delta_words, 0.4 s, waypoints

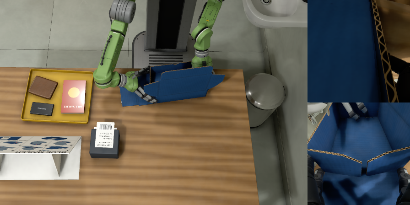R 58 1552 764, 87 47 13, 14 0 -99, 126, tips 19 -79 144, 18 95 134, -18 82 143, -18 -77 146. L 294 1564 779, 9 82 -57, 99 0 17, 5, tips 19 15 130, 18 -6 129, -18 -6 130, -18 15 130. Base. Camera 2399, 4 92 40, 100 -4 0

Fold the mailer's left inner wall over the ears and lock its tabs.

R down 2 tipaway 0t500504503i501491505m500495503r500503501 L right 2 down 24 tipnear 1 close 4t500498500i500501500m500504499r500496499 B500500500
